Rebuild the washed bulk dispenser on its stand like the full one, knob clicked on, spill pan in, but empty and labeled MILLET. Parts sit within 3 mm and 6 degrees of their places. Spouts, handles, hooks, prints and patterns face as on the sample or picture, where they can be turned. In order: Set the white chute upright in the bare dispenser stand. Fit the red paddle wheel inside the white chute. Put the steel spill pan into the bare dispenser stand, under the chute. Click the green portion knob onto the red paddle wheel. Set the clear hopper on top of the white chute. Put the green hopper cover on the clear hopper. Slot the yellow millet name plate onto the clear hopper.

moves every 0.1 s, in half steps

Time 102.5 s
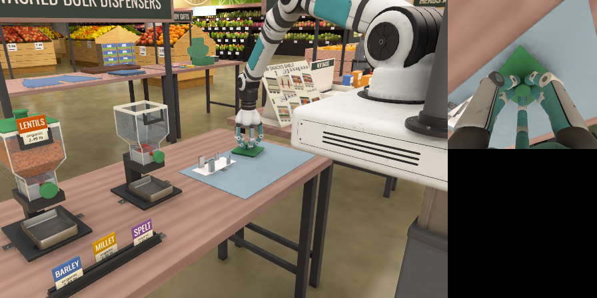C521 R522609554500600500575500434023t500480647i519494647m512516647r489515648l482494647e552478485

Rt500501500i497501499m499498499r502498499l502501499
Rt500505497i491503495m495493496r505492495l508503495
Rt500510494i485505490m491488491r509487490l515505490
Rt500513492i481506488m489485489r511484488l518506488
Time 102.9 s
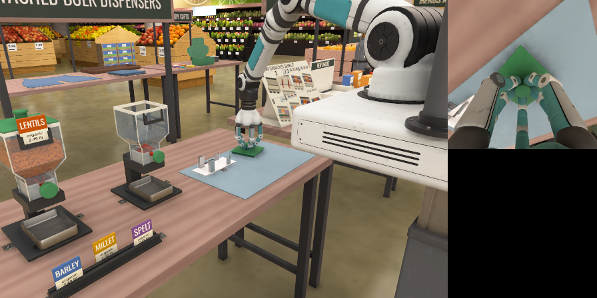C521 R522609554500600500575500434019t500482646i517494647m511514646r490513647l484495646e552478485

Ri482506489l517505489
Rt500511494
Ri483505490l516505490
hold
hold
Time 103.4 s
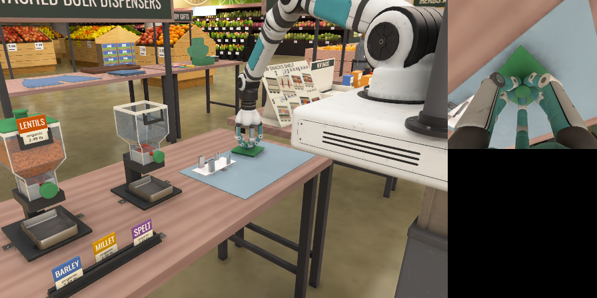C521 R522609554500600500575500434017t500483646i517495646m510514646r491513646l485495646e552478485

R501470498
R496442494500496500500
R484422482502490501500
R470418464500482500500
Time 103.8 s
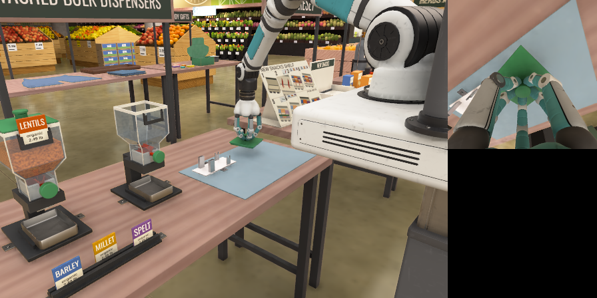C521 R520597551500600501578500438017t500483646i517495646m510514646r491513646l485495646e552470481

R460416453500476500500
R456418447500474500500
R452418445500474500500
R452418445498472499500
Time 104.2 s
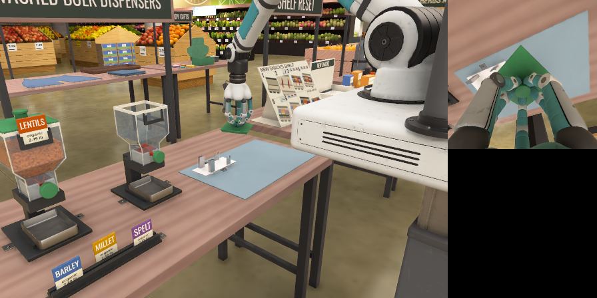C521 R510580540500600501589500455017t500483646i517495646m510514646r491513646l485495646e549455471

R451420445498472499500
R447424443498472499500
R444428439498472499500
R442432439498470499500
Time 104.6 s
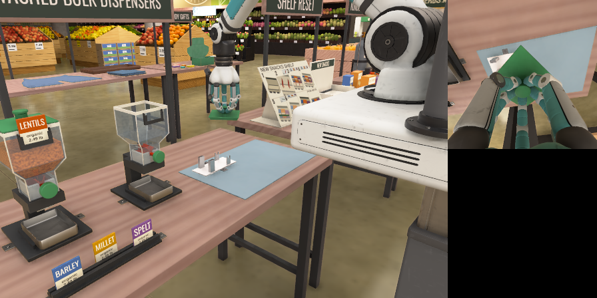C521 R499566529501600500596499472017t500483646i517495646m510514646r491513646l485495646e547445460

R440436438499470502500
R439438437499470502500
R437442436498470499500
R433446434498470499500
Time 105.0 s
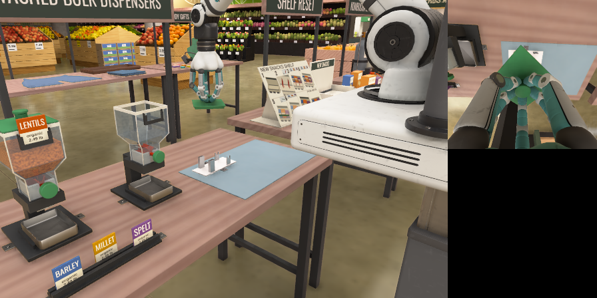C521 R483551514501600500600499497017t500483646i517495646m510514646r491513646l485495646e545439451

R433450434498470499500
R433452434498468499500
R432454432498468499500
R431456429498470499500
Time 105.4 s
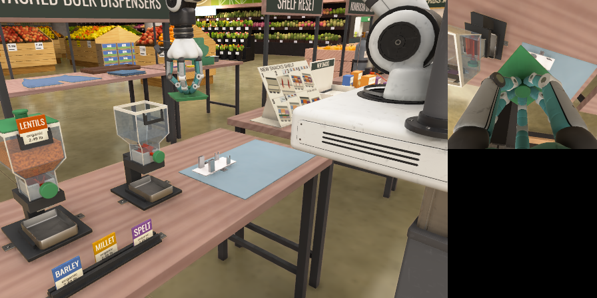C521 R468542499502600500598498521017t500483646i517495646m510514646r491513646l485495646e541437443

R432460427499470502500
R432466427499468502500
R435470426499468502500
R435474425499470502500
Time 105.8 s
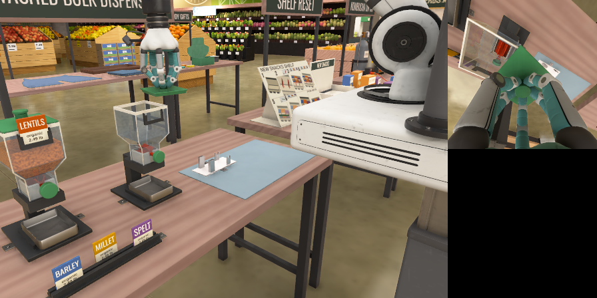C521 R453535483501600500590499543017t500483646i517495646m510514646r491513646l485495646e536437436

R441478427499472502500
R446484436499474502500
R459500451499480502500
R474518466499488502500r512486489l515506491
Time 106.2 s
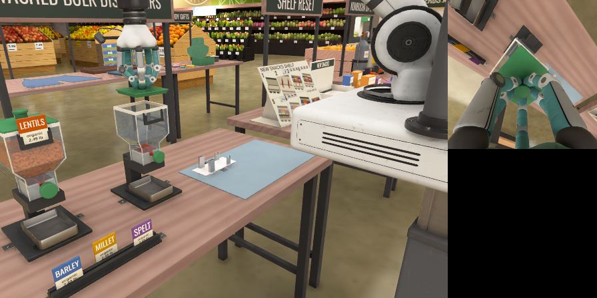C521 R442534470501600500581499558017t500483646i517495646m510514646r491513646l485495646e531439431

R488526483499494502500
R498524495
R504514500
hold
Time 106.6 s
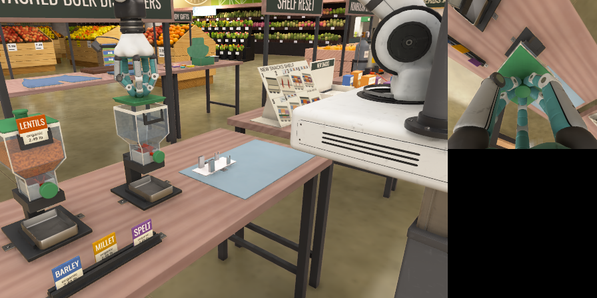C521 R440538469500600500580500559017t500483646i517495646m510514646r491513646l485495646e529441431

hold
hold
R503498499
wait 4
Rr511485489l515504491
R505496502
hold
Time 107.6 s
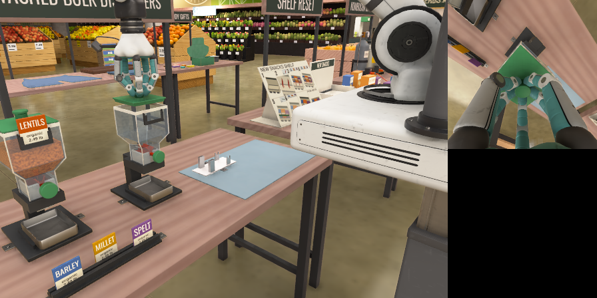C521 R440538469500600500581500559017t500483646i517495646m510514646r491513646l485495646e529440431

hold
hold
R503508499503498499500
R502520496
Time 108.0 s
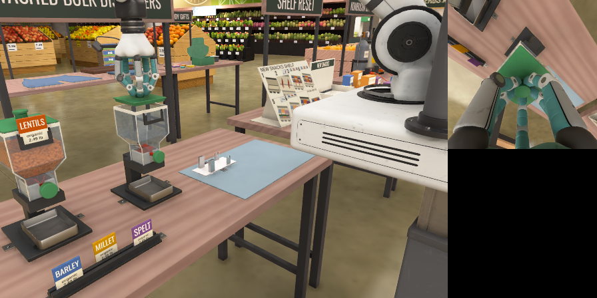C521 R441539469501600501580499560017t500483646i517495646m510514646r491513646l485495646e529441431

R502524496501498498500
R502518501
R504510502
hold
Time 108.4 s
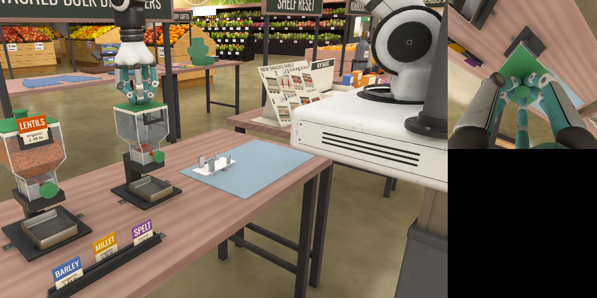C521 R440543469501600501580498560017t500483646i517495646m510514646r491513646l485495646e527442432

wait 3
Rt500506497i491503495m495493496r506492495l508503496
Rt500499500i499500500m500499500r500499500l501500500
Ri501500500m500501500r500501500l499500500
Rr500501500
Rt500500499i500500499m500501499r500501499l500500499
Rt500499499i501500499m501501499l499500499
Rt500495500i505498500m503504500r497504500l495498500
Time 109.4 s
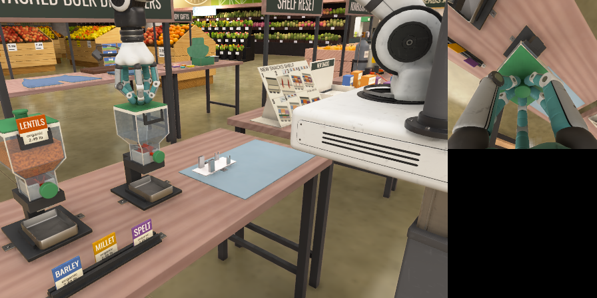C521 R440543469501600501580498560022t500481646i518494646m511516646r489515647l483494646e527442432

Rt500490501i509497500m506508500r493509500l489496500
Rt500493501m505506501r494508500l491497501
Ri504499501
Rr499501500
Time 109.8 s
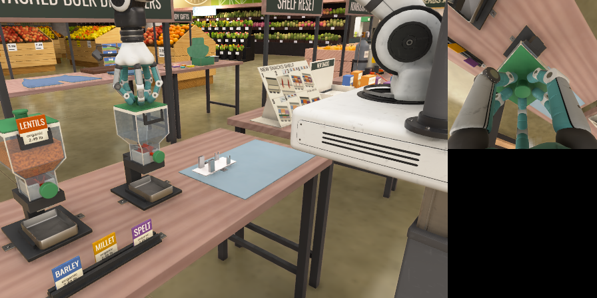C521 R441543469501600501580498560040t500472646i527491647m517522646r483523646l473491646e527442432

hold
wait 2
R503472497502498501500t500496500i504499499m502503500r498503500l497499500
R502450495503494503500t500494500i506498499m503505500r496505500l494498500
R500454485506486511500i505498500l495499500
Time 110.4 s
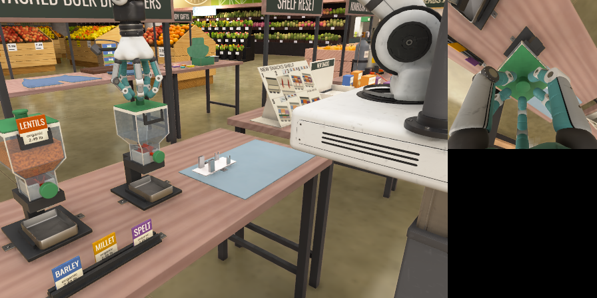C521 R440538468500600502578498562045t500469646i529491646m518525647r482525646l471490647e529440430

R500474476510478518500
R500488471512474521500
R500494471514472522500
R500498471515472520500
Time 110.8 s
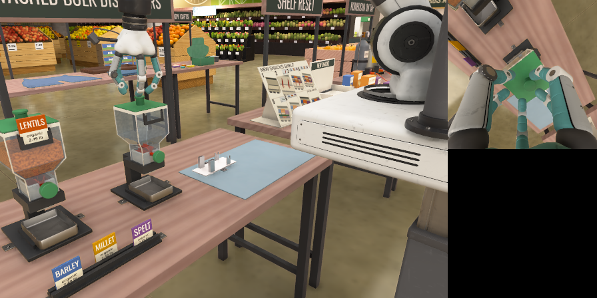C521 R439535463485598510566503575051t500466646i532490647m520527647r480527646l468490647e537433425

R500500471516474518500
R498500471518474519500
R498500471518474519500
R498504466519474517500
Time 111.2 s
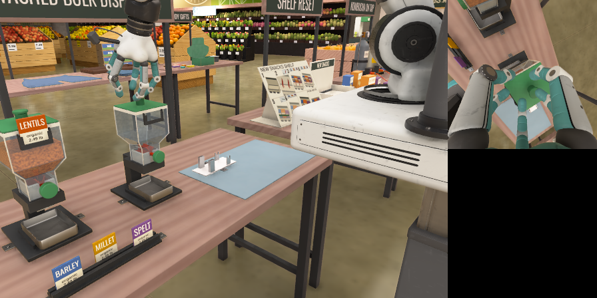C521 R438535457469593518549500587052t500466646i532490647m520527647r480527646l468490647e543428420

R498506466518472515500
R496510461518472513500
R496512456518472513500
R495516449517470510500
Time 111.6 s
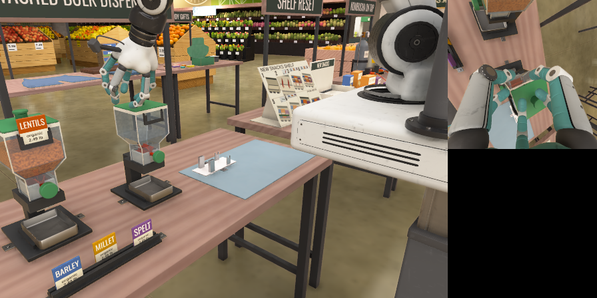C521 R436538449456587522530491595052t500466646i532490647m520527647r480527646l468490647e546426416

R493522444516468507500
R491528439515466505500
R489534433513466501500
R488540429512466499500
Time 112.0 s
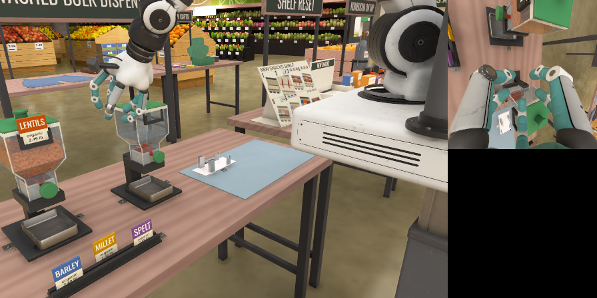C521 R433544435448583520507481598052t500466646i532490647m520527647r480527646l468490647e543427413

R491544428512466497500
R496548428514468493500
R497550430517468492500
R501554435518470490500
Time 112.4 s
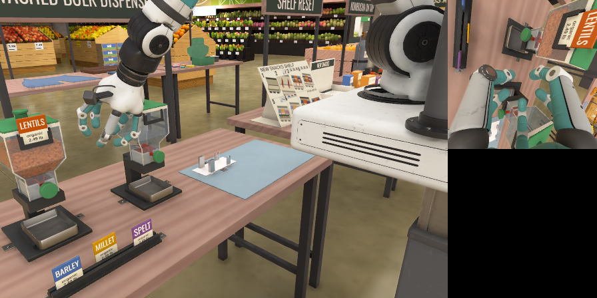C521 R431553421447583516485472595052t500466646i532490647m520527647r480527646l468490647e536430408

R506554439520472489500
R508554444521474488500
R509554447523474488500
R512556450524476487500
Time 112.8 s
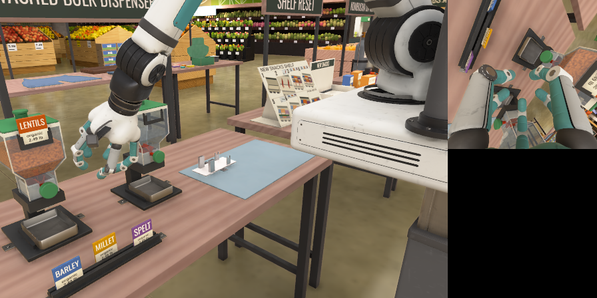C521 R431567407451585519460459582052t500466646i532490647m520527647r480527646l468490647e529436402

R515556452524478485500
R514554454523478484500
R514556454523478484500
R513558457520480485500
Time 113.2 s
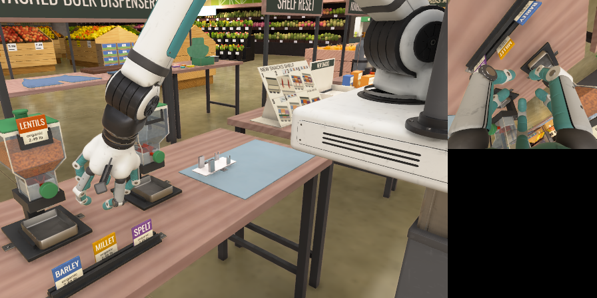C521 R434580397458586527442451566052t500466646i532490647m520527647r480527646l468490647e521444393

R512560464517482488500
R508556477510488492500
R506552487506494496500
R504542495
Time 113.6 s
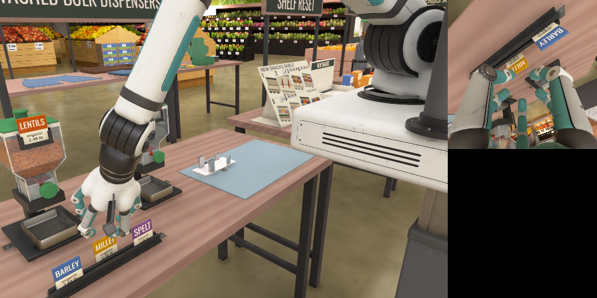C521 R435592392461587532433450555052t500466646i532490647m520527647r480527646l468490647e515453388

R504530500500498500500
R504514502
R502502501
hold
hold
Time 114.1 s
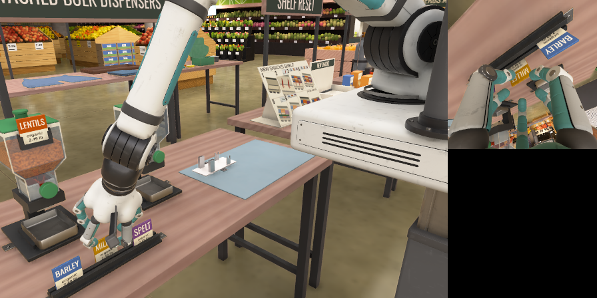C521 R436597392461587531433450554052t500466646i532490647m520527647r480527646l468490647e513456387

Rt500508503m496494500r504495501
hold
Rt500508502r504495500
Rt500512499
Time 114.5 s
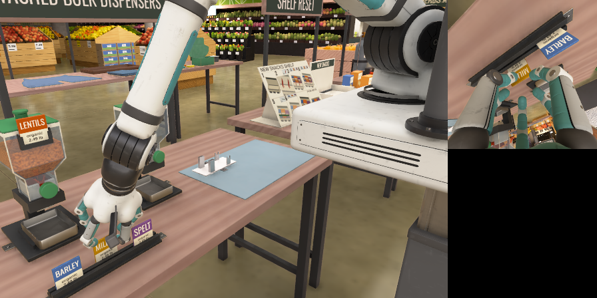C521 R436597392461587531433450555039t500474649i532490647m516522647r483523647l468490647e513456387

Rt500513498
Rt500511498
hold
Rt500502499
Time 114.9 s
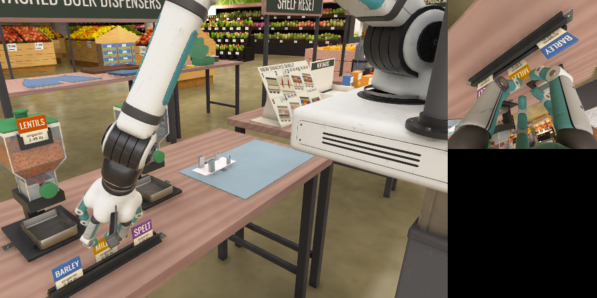C521 R436597392461587531433450555028t500488647i532490647m516522647r484522647l468490647e513456387

hold
hold
R503510499
R502520496500502500500
R501526498
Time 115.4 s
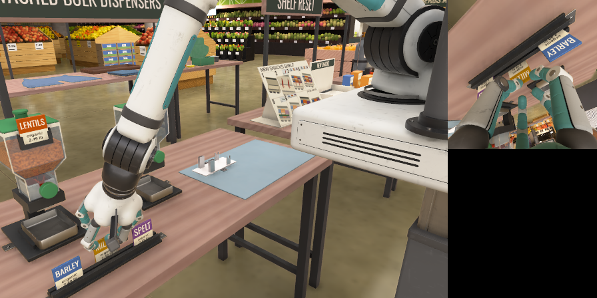C521 R436599391461587532433450555028t500488647i532490647m516522647r484522647l468490647e512458386

R501524498
R503522499
R503516499
R502508501
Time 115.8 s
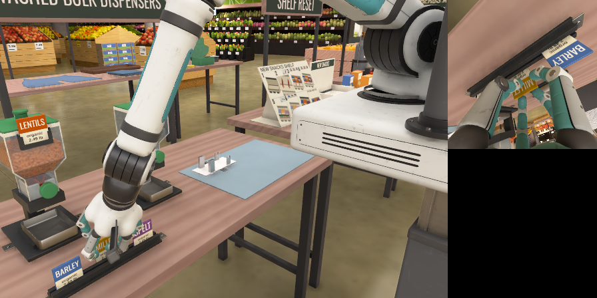C521 R435604391461587532433450555028t500488647i532490647m516522647r484522647l468490647e510462386

hold
hold
hold
Rt500515493m496495501r504495501
hold
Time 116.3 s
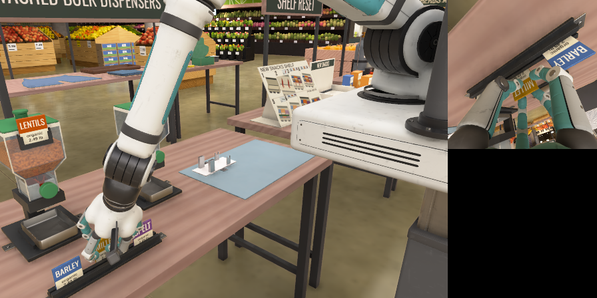C521 R435605391461587532433450555024t500492645i532490647m515521647r485521647l468490647e510462386

Rm496495500r504495500
Rt500503498m496495500r504495500
Rm497495500r503495500
Rt500503496m497495500r503495500
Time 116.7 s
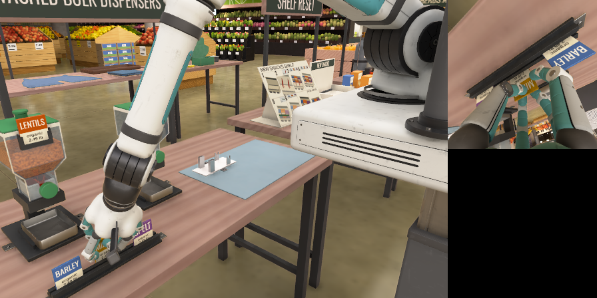C521 R435605391461587532433450555011t500500641i532490647m511516649r488517649l468490647e510462386

Rt500503497m497494500r503494500
Rt500501498m497494499r503494499
Rm497492498r504492498
Rt500500499
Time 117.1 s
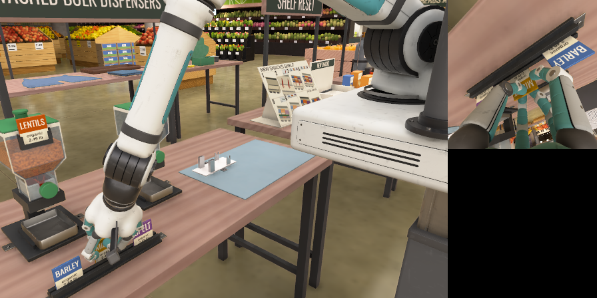C521 R435604391461587532433450555007t500499641i532490647m510514650r490514650l468490647e510462386

hold
hold
R502474501
R505446504
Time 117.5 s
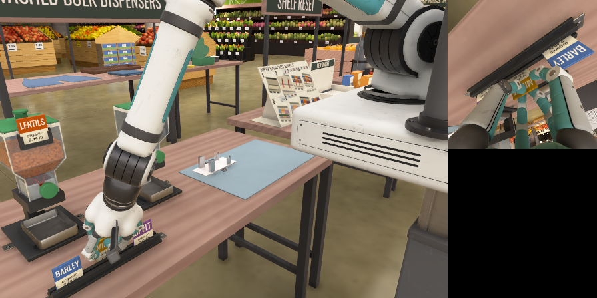C521 R435603391461587532433450555006t500498641i532490647m510512650r490512650l468490647e511461386

R511426520
R519422540499500497500
R525422557
R528426568499502497500
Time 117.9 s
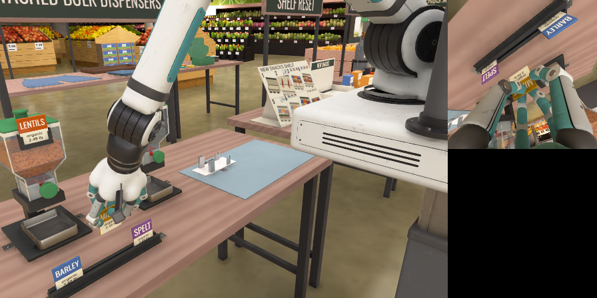C521 R438587399462587531433451555006t500498641i532490647m510512650r490512650l468490647e519448392

R531426571
R531424571498502499500
R533426572499502497500
R533426572499502497500
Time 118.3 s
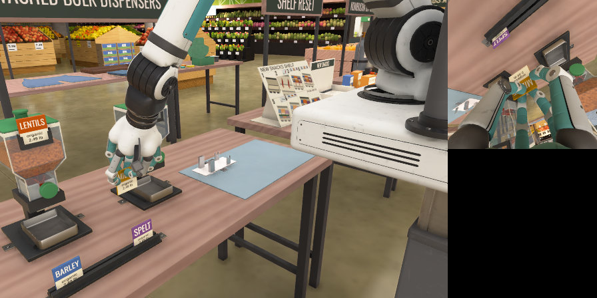C521 R445571414463588530433453557006t500498641i532490647m510512650r490512650l468490647e530435402

R531426571499502497500
R531424571499502497500
R533424572499502497500
R533426572499502497500
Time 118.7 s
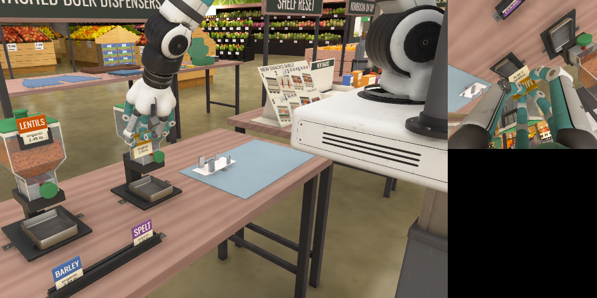C521 R452555430465589529433454558006t500498641i532490647m510512650r490512650l468490647e545426409

R531426571499502497500
R531428571499502497500
R529432566
R524440559499500497500
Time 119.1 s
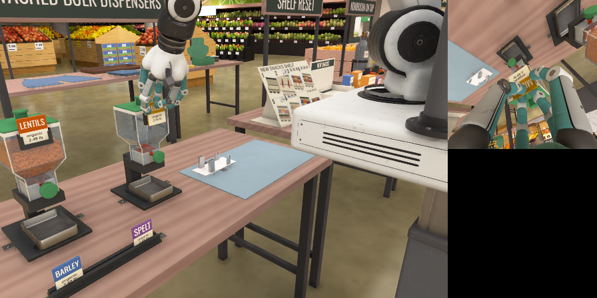C521 R458540445467590529433456560006t500498641i532490647m510512650r490512650l468490647e558420412

R509460552
R494480548
R486496535
R484502521
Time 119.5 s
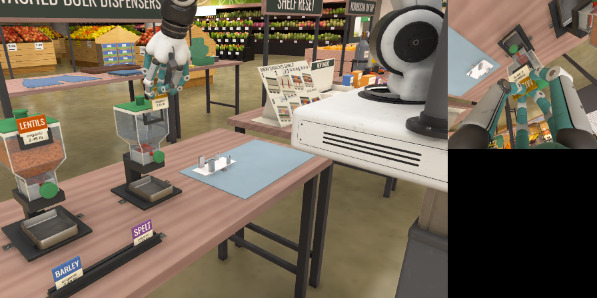C521 R457535454468590528432457560006t500498641i532490647m510512650r490512650l468490647e559420414

R492504512
hold
hold
hold
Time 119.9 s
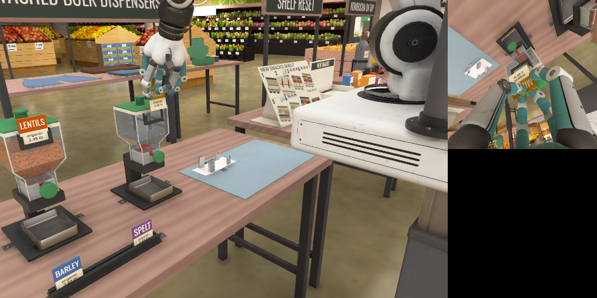C521 R456536456468590528432457560006t500498641i532490647m510512650r490512650l468490647e557421415

R503498499500502500500
hold
hold
hold
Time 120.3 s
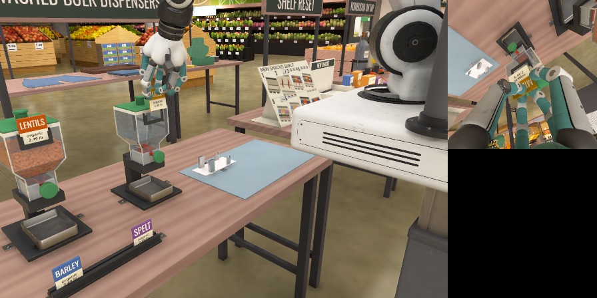C521 R456536456468590529433457560006t500498641i532490647m510512650r490512650l468490647e557421415

R496498505505500504500
R490498508507500510500
R489500510507500510500
R491502511505500509500
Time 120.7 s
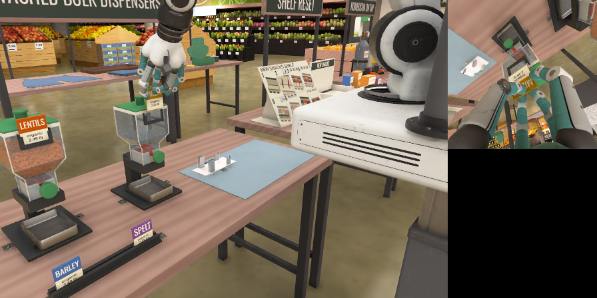C521 R454536457464588532435452559006t500498641i532490647m510512650r490512650l468490647e556421415

R492508507504500506500
R496516505
R499518502500500500500
R501518503496500498500
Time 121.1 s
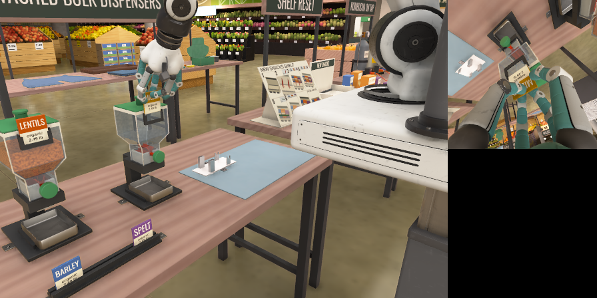C521 R452539459462586533436450558006t500498641i532490647m510512650r490512650l468490647e553422416

R502518501496500498500
R502518501497500497500
R502516501497500497500
R504514502497500497500
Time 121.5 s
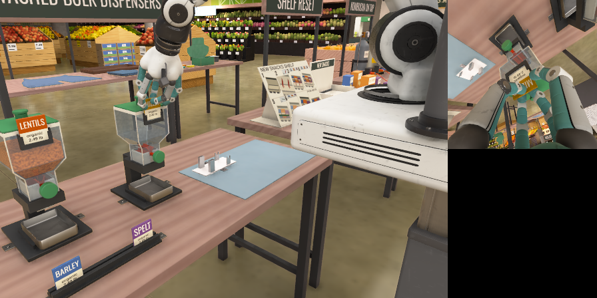C521 R452543459464588531435453559006t500498641i532490647m510512650r490512650l468490647e550424417

R504508500
hold
R503498499
hold
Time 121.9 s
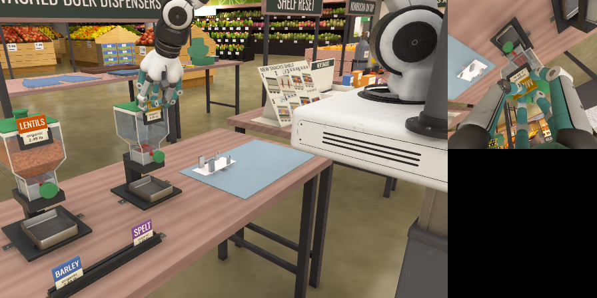C521 R452545459465589530434454559006t500498641i532490647m510512650r490512650l468490647e549424418

hold
hold
Rt500490502m503504500r497504500
Rt500489502m503505500r497505500
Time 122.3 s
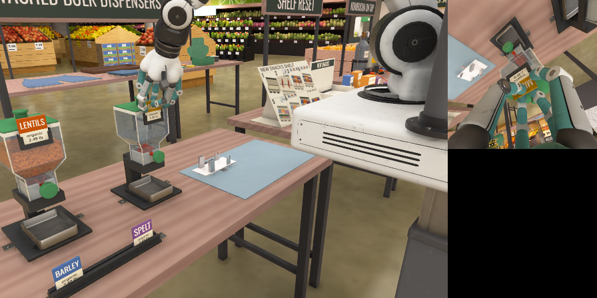C521 R452545459465589530434454559007t500496641i532490647m510512649r490512650l468490647e549424418

Rt500489502m503505500r497505500
Rt500492502m502503499r498504499
Rt500497502m501502499
Rm500502499r499502499
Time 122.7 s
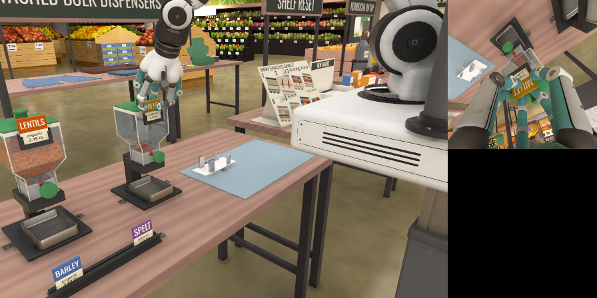C521 R452545459465589530434454559023t500484644i532490647m513517648r487517648l468490647e549424418

Rt500500503m500501499r500501499
Rm500501499r500500499
Rr500500499
hold
